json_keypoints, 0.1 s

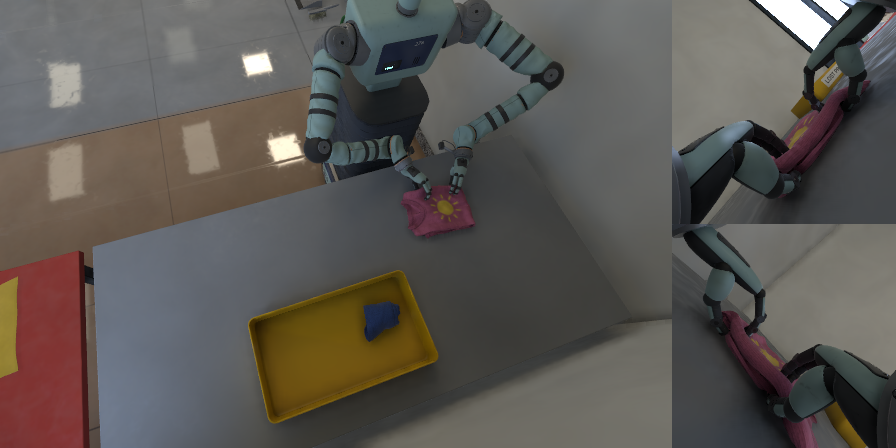R 490 -23 17, 55 18 -81, 77 25 58, 24, tips 14 26 102, 17 61 104, 3 64 104. L 503 88 18, 51 -30 -80, -70 40 -60, 23, tips 13 -25 103, 17 -60 105, 3 -63 105. Base. Camera 887 -527 998, -36 16 -92, 31 95 4
{"right": {"points": [423.8, -44.7, 114.8, 473.4, -28.4, 4.6, 507.3, -17.3, 30.2], "thumb": [13.6, 26.0, 102.4], "index": [17.3, 61.1, 104.4], "middle": [3.4, 64.1, 104.5]}, "left": {"points": [441.5, 123.8, 114.4, 488.1, 96.3, 5.1, 518.3, 78.8, 31.1], "thumb": [13.3, -25.4, 102.6], "index": [17.3, -59.9, 104.7], "middle": [3.4, -63.2, 104.6]}, "base": [0.0, 0.0, 0.000]}

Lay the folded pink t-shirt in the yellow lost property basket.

{"right": {"points": [423.4, -44.4, 109.9, 485.2, -24.0, 8.3, 503.2, -18.1, 23.4], "thumb": [14.6, 38.0, 99.4], "index": [17.3, 50.1, 102.4], "middle": [3.4, 57.7, 103.2]}, "left": {"points": [439.7, 124.8, 110.1, 497.8, 90.8, 10.0, 513.5, 81.7, 25.1], "thumb": [14.3, -38.4, 99.6], "index": [17.3, -48.8, 102.7], "middle": [3.4, -55.1, 103.6]}, "base": [0.1, 0.2, 0.000]}
